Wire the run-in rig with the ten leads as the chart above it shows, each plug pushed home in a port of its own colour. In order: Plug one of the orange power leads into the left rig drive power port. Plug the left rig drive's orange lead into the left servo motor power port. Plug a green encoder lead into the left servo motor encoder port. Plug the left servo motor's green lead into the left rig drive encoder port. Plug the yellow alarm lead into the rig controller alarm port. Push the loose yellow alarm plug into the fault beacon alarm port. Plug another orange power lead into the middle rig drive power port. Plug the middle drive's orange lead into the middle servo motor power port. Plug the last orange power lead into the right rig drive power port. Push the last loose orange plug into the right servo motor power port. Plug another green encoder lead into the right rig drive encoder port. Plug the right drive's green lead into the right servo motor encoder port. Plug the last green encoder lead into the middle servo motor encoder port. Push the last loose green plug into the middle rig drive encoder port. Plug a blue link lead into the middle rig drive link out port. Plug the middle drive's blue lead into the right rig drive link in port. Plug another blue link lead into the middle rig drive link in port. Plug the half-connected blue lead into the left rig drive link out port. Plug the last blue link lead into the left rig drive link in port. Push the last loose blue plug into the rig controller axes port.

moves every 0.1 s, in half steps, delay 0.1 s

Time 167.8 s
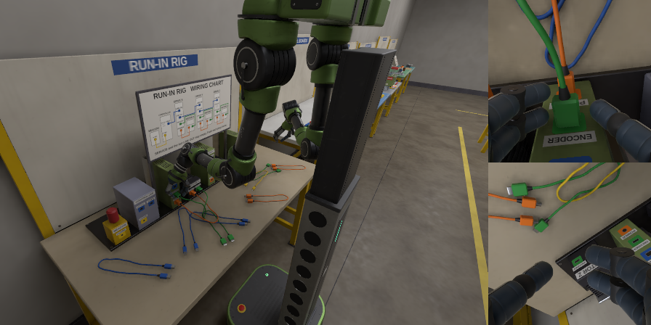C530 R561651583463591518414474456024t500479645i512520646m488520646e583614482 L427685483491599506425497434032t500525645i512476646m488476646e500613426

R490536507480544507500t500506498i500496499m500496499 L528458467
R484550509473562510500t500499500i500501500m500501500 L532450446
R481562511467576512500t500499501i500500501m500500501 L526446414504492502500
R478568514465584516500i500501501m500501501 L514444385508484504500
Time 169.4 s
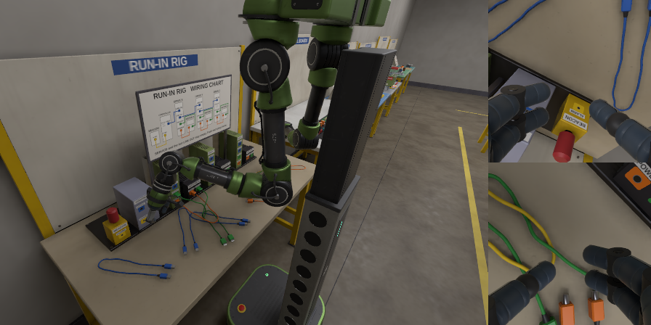C530 R544689585459589520498477597023t500480646i512519647m488520647e578615508 L427653409473592529475522406032t500525645i512476646m488476646e531614409

R449502438453588510500 L497482445508486501500
R451496434453588507500 L499490471
R451494437452588503500 L500496487
R452494436453588500500
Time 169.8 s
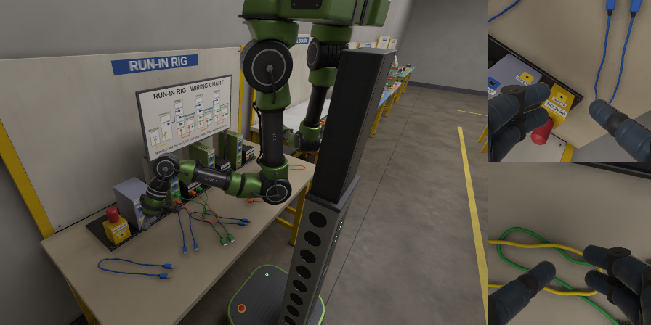C530 R535689576464592516544501590023t500480646i512519647m488520647e579615501 L427650403471591531481526405032t500525645i512476646m488476646e530614410

R452494439452590496500
R452494439454590492500
R452494439454590489500
R452496439458590487500
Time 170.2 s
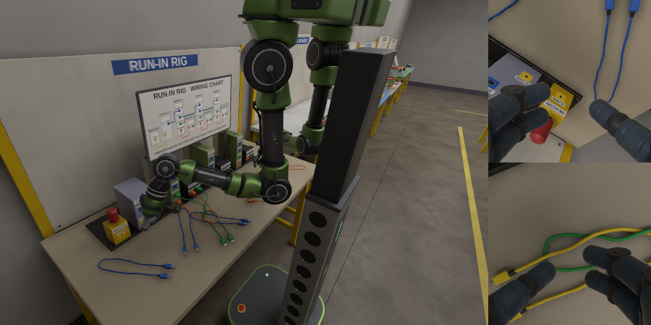C530 R528688566475596508581517556023t500480646i512519647m488520647e581615492 L427650403471591530481526405032t500525645i512476646m488476646e530614410

R452496439461592484500
R454498437464592482500
R457498435467592479500
R458502434472592479500
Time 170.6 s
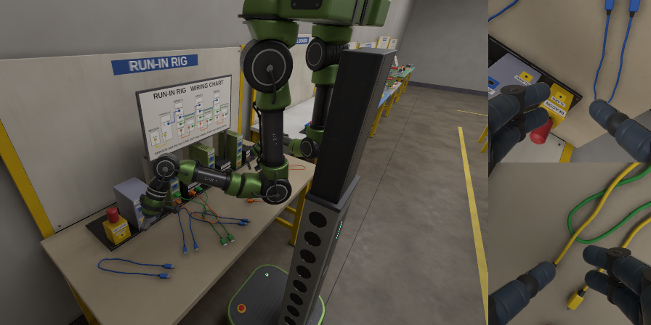C530 R521688557487599497599514507023t500480646i512519647m488520647e586615486 L427650402471591530481526405032t500525645i512476646m488476646e530614410

R462512436477584479500
R468526439481572481500
R474540455487548490500
R484548472494528495500
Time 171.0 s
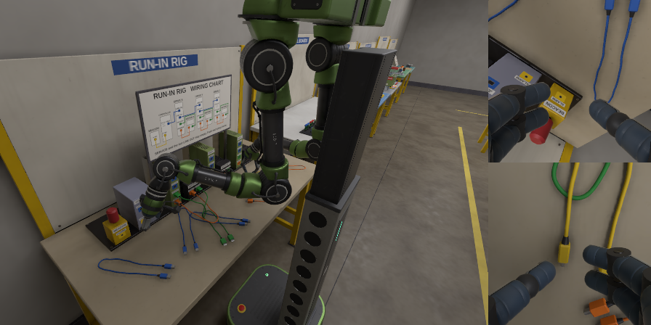C530 R516692547495599489594501467023t500480646i512519647m488520647e591614485 L427650402471591531481526405032t500525645i512476646m488476646e530614410

R492538486
hold
R500508497
hold
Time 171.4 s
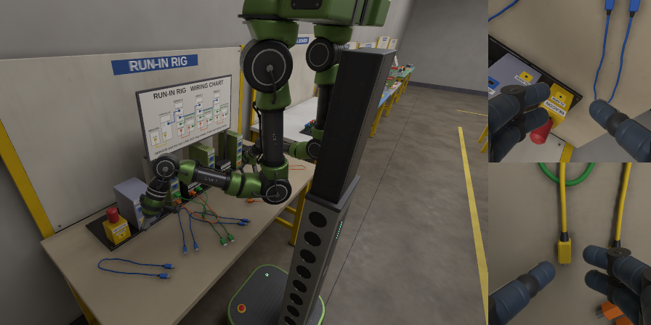C530 R515696546495599489592500462023t500480646i512519647m488520647e591614486 L427650403471591530481526405032t500525645i512476646m488476646e530614410

hold
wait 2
R497516500500506500500
R494530499500514500500
R492542499499516498500
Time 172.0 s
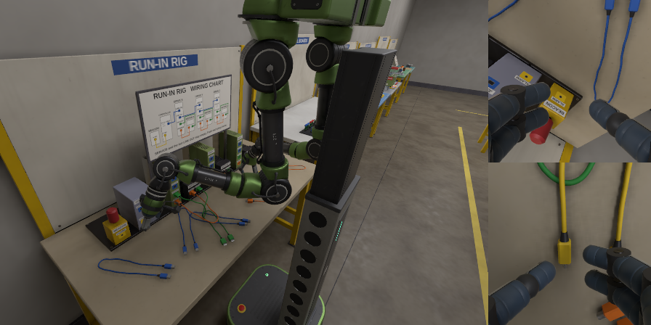C530 R514698545495599489591500459023t500480646i512519647m488520647e590614487 L427650402471591531481526405032t500525645i512476646m488476646e530614410

R492544499500514500500
R496542498
R499538498500504500500t500505500i500495500m500495500
R502526499t500506500i500494500
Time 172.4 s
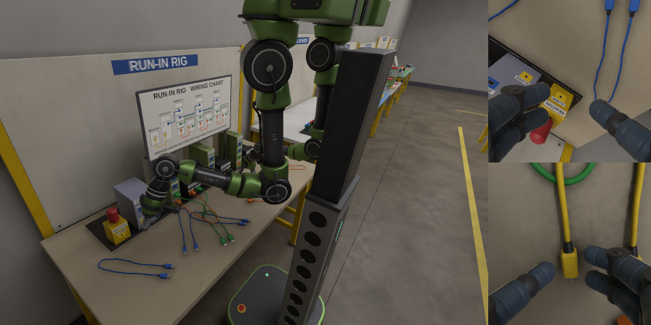C530 R513705545495599489589500454021t500481646i512519647m488519647e589615489 L427650402471591530481526405032t500525645i512476646m488476646e530614410

R500516500t500506500i500494500m500494500
Rt500506500i500494500m500494500
Rt500503500i500494500m500494500
Rt500504499i500497499m500497499
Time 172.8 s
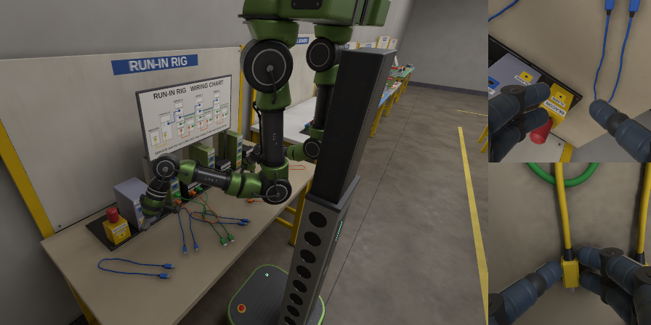C530 R513707545495599489589499454011t500486646i512514647m488514648e588615490 L427650402471591531481526405032t500525645i512476646m488476646e530614410

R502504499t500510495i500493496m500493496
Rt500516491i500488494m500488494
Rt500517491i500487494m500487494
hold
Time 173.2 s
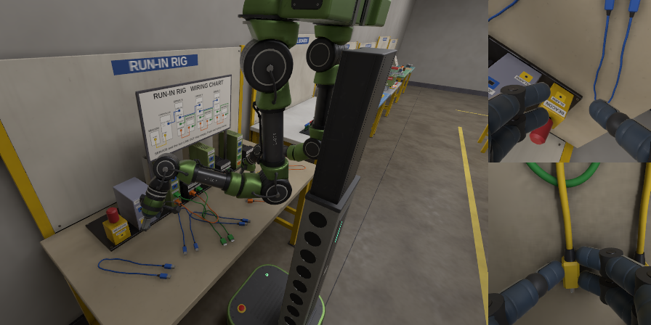C530 R513707545495599489589499454008t500488644i512513646m488513646e588615490 L427650402471591531481526405032t500525645i512476646m488476646e530614410

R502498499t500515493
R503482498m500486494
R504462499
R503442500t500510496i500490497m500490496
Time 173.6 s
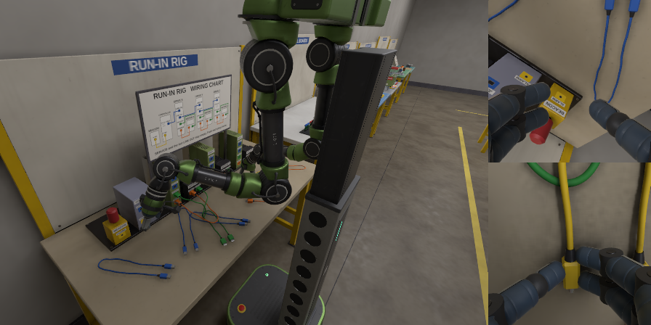C530 R513705545495599489589499454008t500488644i512513646m488513646e589615489 L427650402471591530481526405032t500525645i512476646m488476646e530614410

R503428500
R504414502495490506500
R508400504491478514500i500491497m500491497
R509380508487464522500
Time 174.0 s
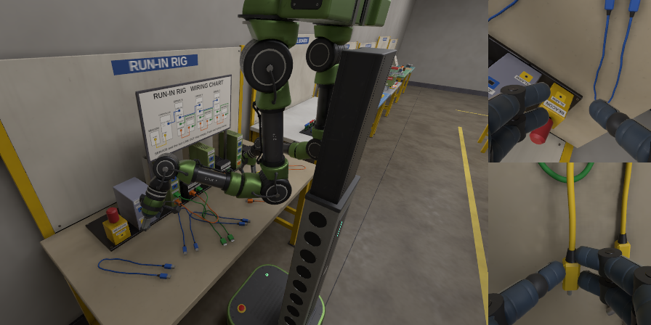C530 R513693546493599487590501457008t500488644i512513646m488513646e591614486 L427650402471591531481526405032t500525645i512476646m488476646e530614410

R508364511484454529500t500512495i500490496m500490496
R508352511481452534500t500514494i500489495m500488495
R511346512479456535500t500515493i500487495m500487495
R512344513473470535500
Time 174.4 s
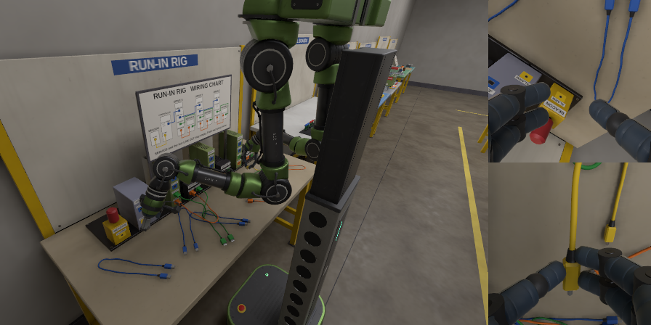C530 R514671547481595475597514478007t500489644i512513646m488513646e588614485 L427650402471591531481526405032t500525645i512476646m488476646e530614410

R512342513469482533500
R514344515465492531500
R515344514464498529500
R514344512471502531500
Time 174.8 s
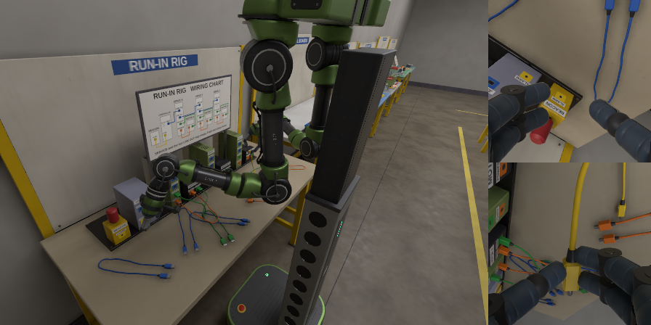C530 R515647549467585459594527482007t500489644i512513646m488513647e583615490 L427650402471591531481526405032t500525645i512476646m488476646e530614410

R514344509480504537500
R514344505493508545500
R514344502505514551500
R513344500513518555500
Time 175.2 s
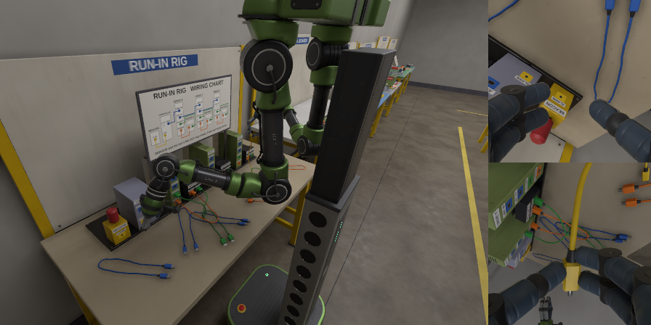C530 R517622550449573455586546477007t500489644i512513646m488513647e581615491 L427650403471591530481526405032t500525645i512476646m488476646e530614410

R510344500517518557500
R508344501520508557500
R507344500523496558500
R506344501527482557500
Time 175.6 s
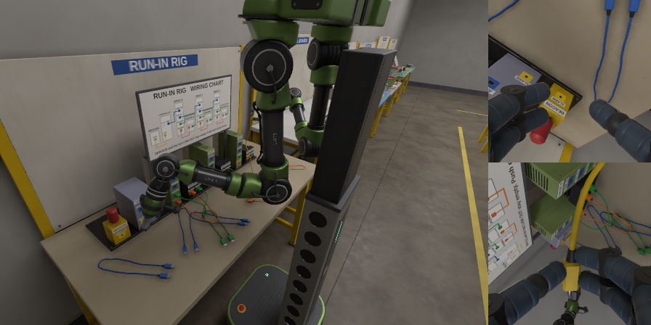C530 R518598551426558466567571478007t500489644i512513646m488513647e581615489 L427650402471591531481526405032t500525645i512476646m488476646e530614410

R504346502534474557500
R504354502535472554500
R503366500534474549500
R502390499528480541500
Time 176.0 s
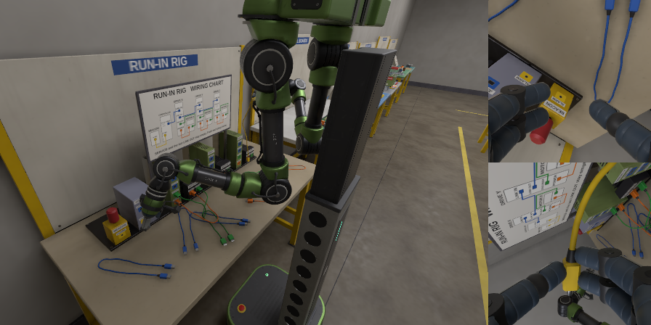C530 R518575551417542465545589501007t500489644i512513647m488513647e580615500 L427650403471591530481526405032t500525645i512476646m488476646e530614410

R502414499524484532500
R500446497
Rt500510496i500491496m500491496
hold
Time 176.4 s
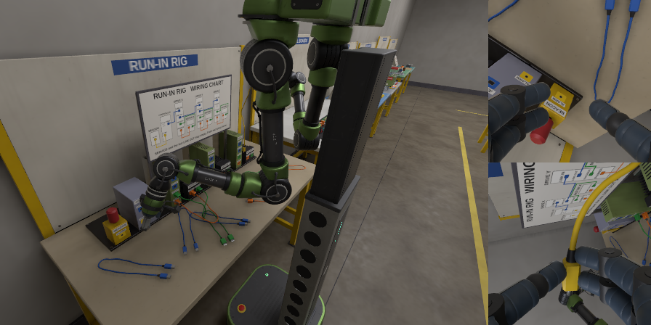C530 R518564551414535463532594513007t500489644i512513647m488513647e579615507 L427650403471591530481526405032t500525645i512476646m488476646e530614410

R503496498
R503498498500500503500
hold
hold
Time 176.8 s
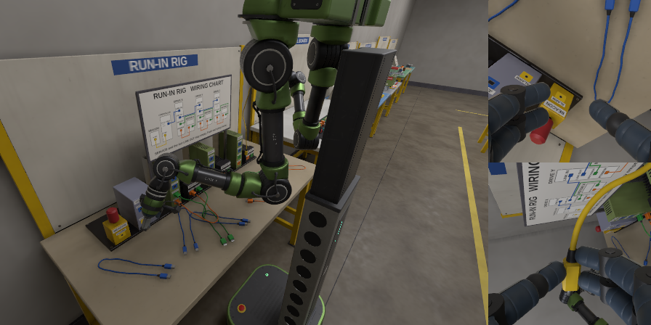C530 R518563551414534463531594513008t500489644i512513646m488513646e579615507 L427650403471591530481526405032t500525645i512476646m488476646e530614410

hold
hold
hold
hold
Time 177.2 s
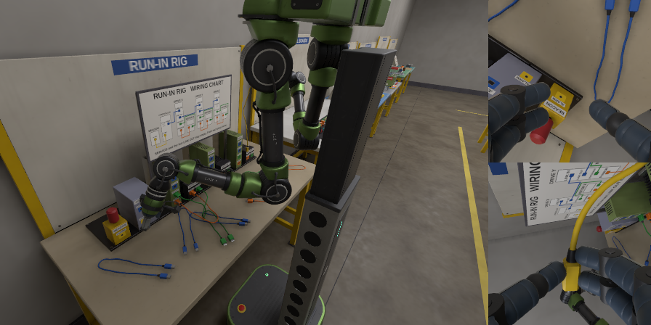C530 R518564551414533463531594513008t500489644i512513646m488513646e579615507 L427650403471591530481526405032t500525645i512476646m488476646e530614410

hold
hold
hold
hold
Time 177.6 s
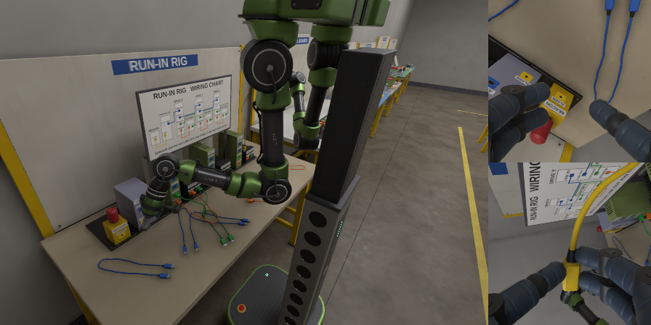C530 R518564551414533463531594513008t500489644i512513646m488513646e579615507 L427650403471591530481526405032t500525645i512476646m488476646e530614410

hold
hold
hold
hold
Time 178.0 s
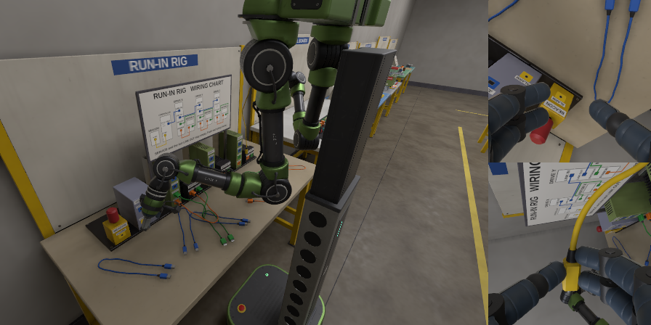C530 R518564551414533463531594513008t500489644i512513646m488513646e579615507 L427650403471591530481526405032t500525645i512476646m488476646e530614410

hold
hold
hold
hold
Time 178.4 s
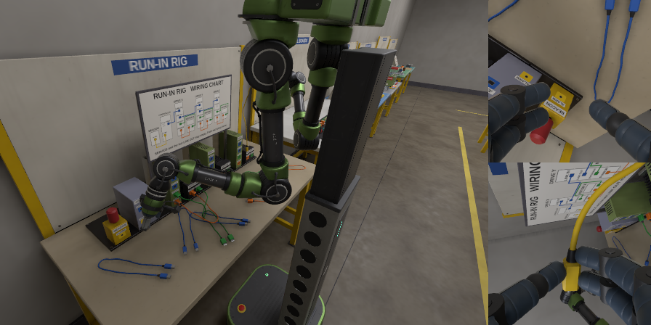C530 R518564551414533463531594513008t500489644i512513646m488513646e579615507 L427650403471591530481526405032t500525645i512476646m488476646e530614410

hold
hold
hold
hold
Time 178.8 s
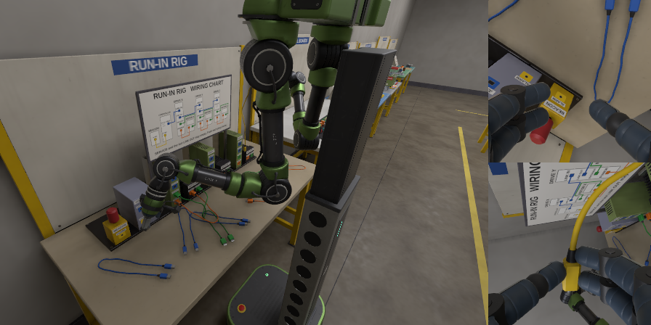C530 R518564551414533463531594513008t500489644i512513646m488513646e579615507 L427650403471591530481526405032t500525645i512476646m488476646e530614410

hold
hold
hold
hold
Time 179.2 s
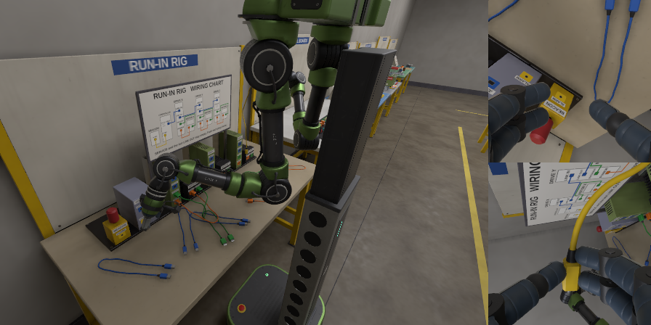C530 R518564551414533463531594513008t500489644i512513646m488513646e579615507 L427650403471591530481526405032t500525645i512476646m488476646e530614410

hold
hold
hold
hold
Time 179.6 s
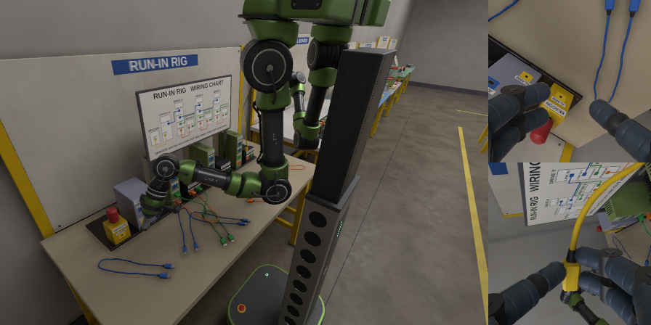C530 R518564551414533463531594513008t500489644i512513646m488513646e579615507 L427650403471591530481526405032t500525645i512476646m488476646e530614410

hold
hold
hold
hold
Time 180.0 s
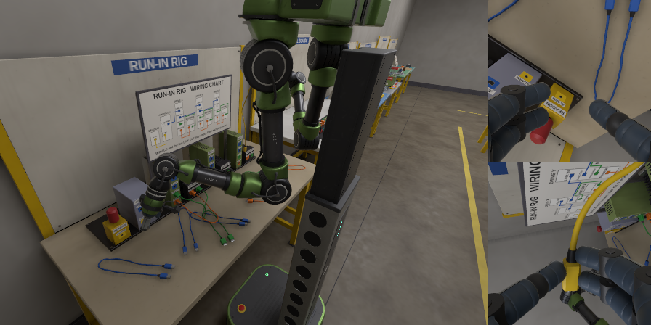C530 R518564551414533463531594513008t500489644i512513646m488513646e579615507 L427650403471591530481526405032t500525645i512476646m488476646e530614410

hold
hold
hold
hold
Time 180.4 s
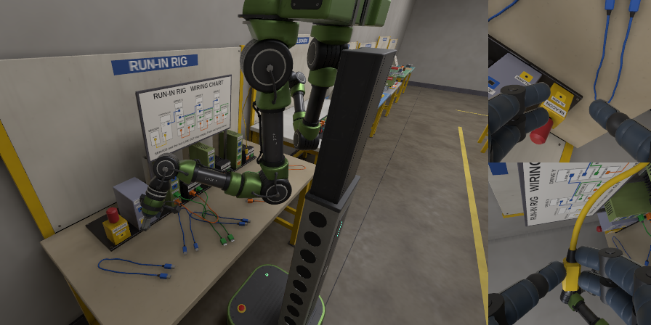C530 R518564551414533463531594513008t500489644i512513646m488513646e579615507 L427650403471591530481526405032t500525645i512476646m488476646e530614410

hold
hold
hold
B499501500
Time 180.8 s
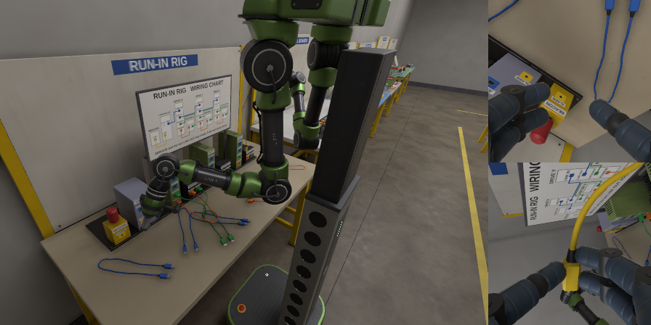C530 R518564551414533463531594513008t500489644i512513646m488513646e579615507 L427650403471591530481526405032t500525645i512476646m488476646e530614410

B496508500
B491520500
R501498492502500499500 B484534500
B479545500
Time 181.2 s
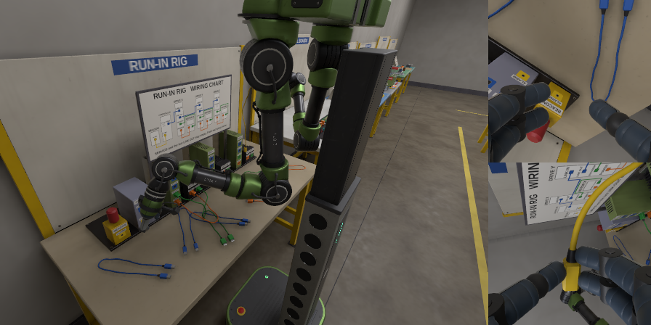C530 R517564546413533462531594512008t500489644i512513646m488513646e577615499 L426650397471591530481525405032t500525645i512476646m488476646e528614403

B475553500
B473557500
B472557500
B475552500
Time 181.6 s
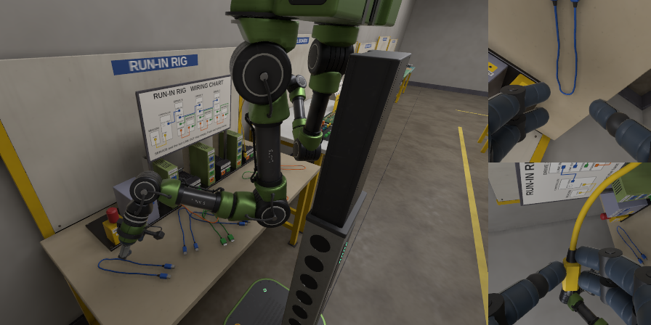C530 R511563517414534463531594514008t500489644i512513646m488513646e572615475 L420651369471591531481526405032t500525645i512476646m488476646e524614378

B479545500
B484534500
B490521500
hold
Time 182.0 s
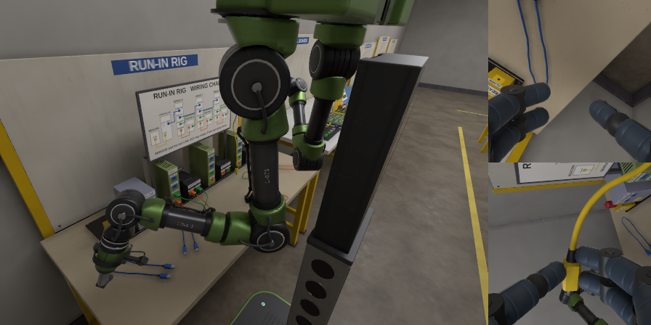C530 R508563501414534463531594514008t500489644i512513646m488513646e569615459 L417651353471591531481526405032t500525645i512476646m488476646e521614362

hold
hold
hold
hold
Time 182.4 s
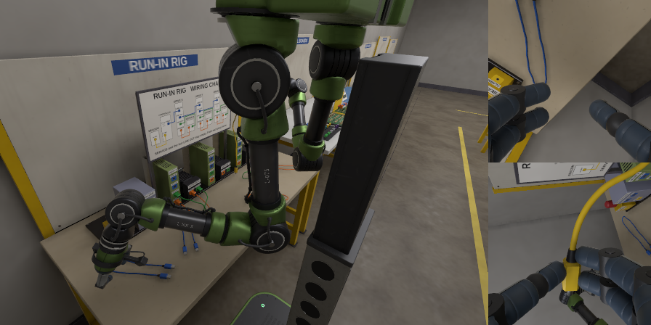C530 R508564504414534463531594513008t500489644i512513646m488513646e569615459 L417650355471591530481525405032t500525645i512476646m488476646e520614362

hold
hold
hold
hold
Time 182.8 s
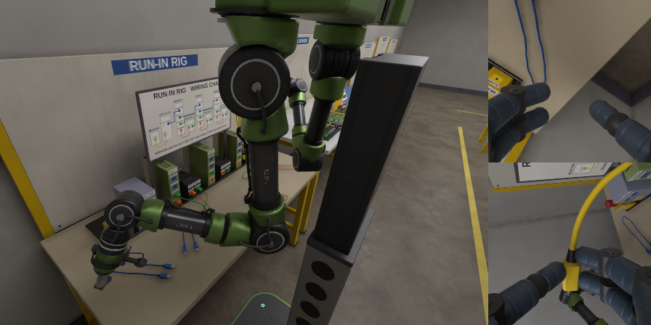C530 R508564502414534463531594513008t500489644i512513646m488513646e569615459 L417650353471591531481526405032t500525645i512476646m488476646e520614362

hold
hold
hold
hold
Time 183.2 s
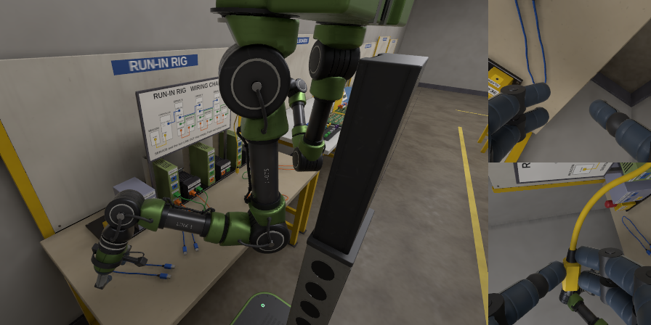C530 R508564503414534463531594513008t500489644i512513646m488513646e569615459 L417650354471591530481526405032t500525645i512476646m488476646e520614362

hold
hold
hold
hold
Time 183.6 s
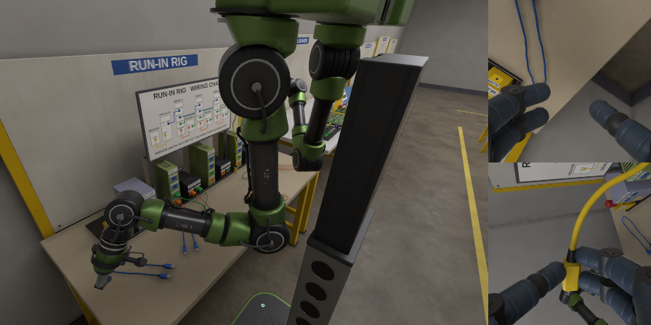C530 R508564502414534463531594513008t500489644i512513646m488513646e569615459 L417650354471591530481526405032t500525645i512476646m488476646e520614362

hold
hold
hold
hold
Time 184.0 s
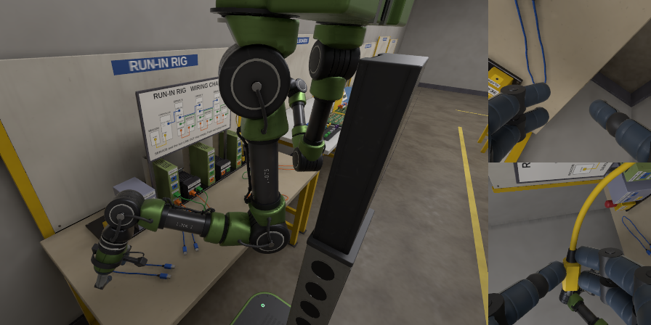C530 R508564503414534463531594513008t500489644i512513646m488513646e569615459 L417650354471591530481526405032t500525645i512476646m488476646e520614362

hold
hold
hold
hold
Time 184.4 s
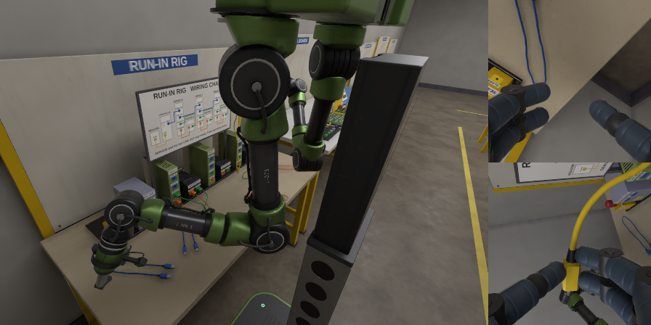C530 R508564503414534463531594513008t500489644i512513646m488513646e569615459 L417650354471591530481526405032t500525645i512476646m488476646e520614362

hold
hold
hold
hold
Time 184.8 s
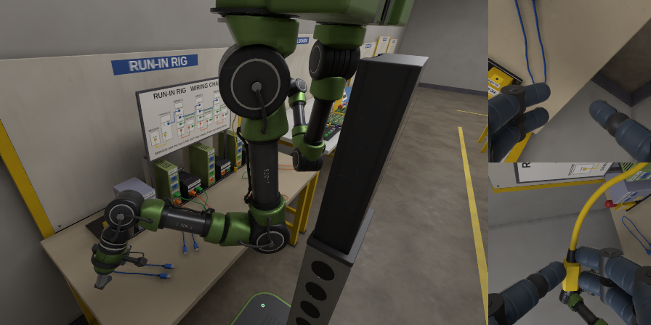C530 R508564503414534463531594513008t500489644i512513646m488513646e569615459 L417650354471591530481526405032t500525645i512476646m488476646e520614362

hold
hold
hold
hold
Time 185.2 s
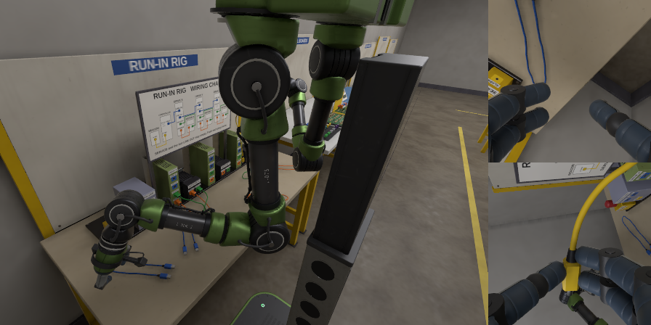C530 R508564503414534463531594513008t500489644i512513646m488513646e569615459 L417650354471591530481526405032t500525645i512476646m488476646e520614362

hold
hold
hold
hold
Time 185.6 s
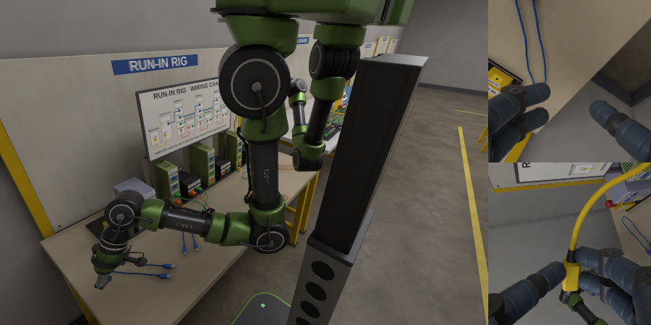C530 R508564503414534463531594513008t500489644i512513646m488513646e569615459 L417650354471591530481526405032t500525645i512476646m488476646e520614362

hold
R499498496
R487500482500496497500
R469502465500492493500
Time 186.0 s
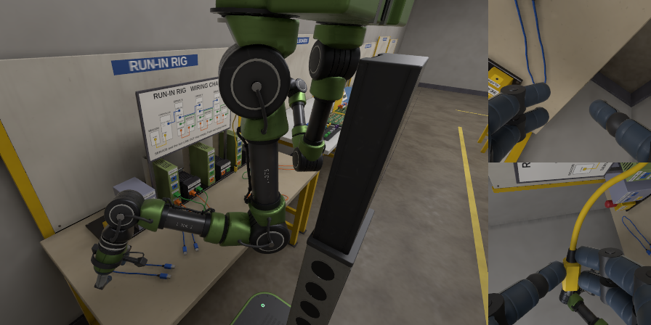C530 R508564502414534462532594513008t500489644i512513646m488513646e569615459 L417650354471591530481526405032t500525645i512476646m488476646e520614362

R443506440498484487500
R422508418496478485500
R403512403495472484500
R392514391494470485500t500512495i500490496m500489496
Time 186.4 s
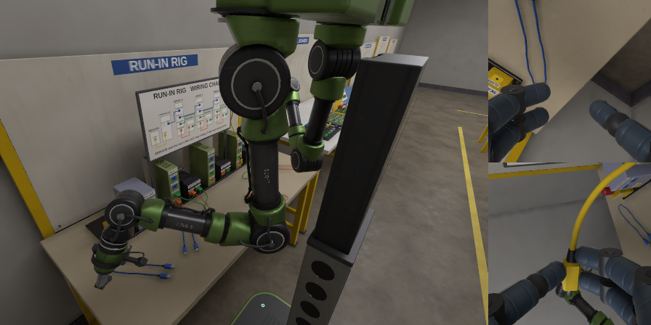C530 R497565492421540453537592515008t500489644i512513646m488513646e567615458 L417650354471591530481526405032t500525645i512476646m488476646e520614362

R387514385492468486500t500513494i500488495m500488495
R385514381490468487500t500515494i500487495m500487495
R385514381490468490500
R385516381487468492500
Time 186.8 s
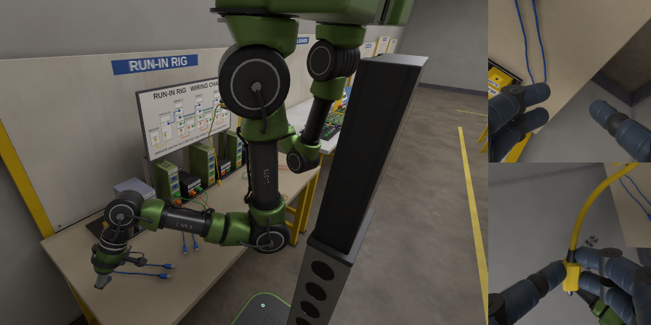C530 R479568474434543439541589518007t500489644i512513646m488513646e563615458 L417650354471591530481526405032t500525645i512476646m488476646e520614362

R385516381486468495500
R385516381485470496500
R382516381485470496500
R382516381483470498500
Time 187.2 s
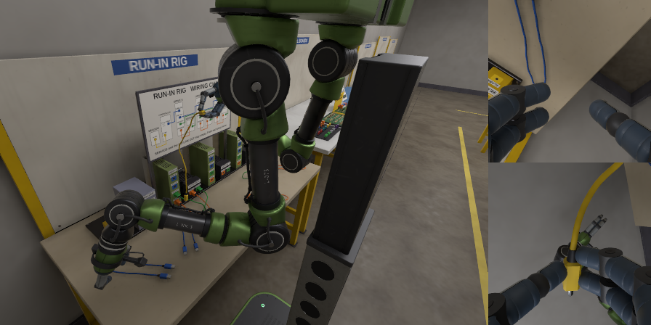C530 R461571455447540425541589518007t500489644i512513647m488514647e555614459 L417650354471591530481526405032t500525645i512476646m488476646e520614362

R382518381482470499500
R382518381482470499500
R382518381480472497500
R383520383480472497500
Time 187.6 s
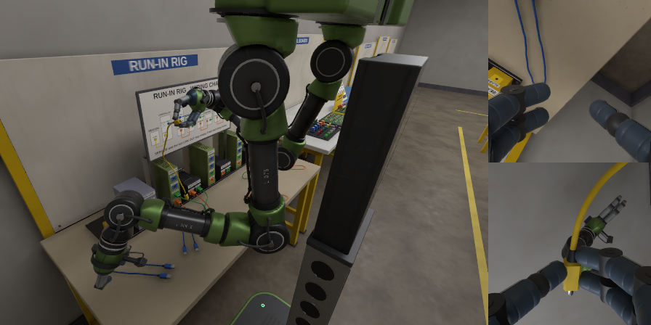C530 R443573437461533414539590516007t500489644i512513647m488514647e543611460 L417650354471591530481526405032t500525645i512476646m488476646e520614362

R392538388483478498500
R406564400487484500500
R437602425492492499500
R468632454496496498500
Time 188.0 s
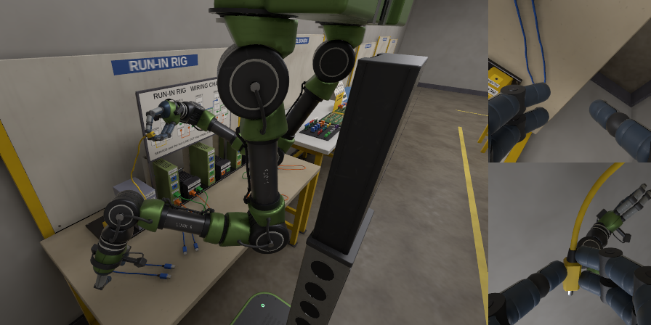C530 R427582420471526408539591514007t500489644i512513647m488514647e532607457 L417651354471591530481526405032t500525645i512476646m488476646e520614362

R496652478
R514660492502500496500
R528662497502516493500t500512495i500489496m500488496
R536662495503532490500t500510495i500490496m500489496
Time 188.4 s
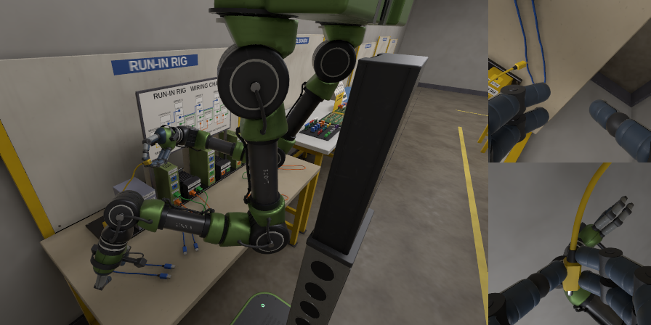C530 R427606418471526408541590513007t500489644i512513647m488514647e535608455 L417650354471591531481526405032t500525645i512476646m488476646e520614362

R545662494500548490500t500509496m500490496
R551658492497556490500
R551650492499556496500t500510496
R546636495505548504500
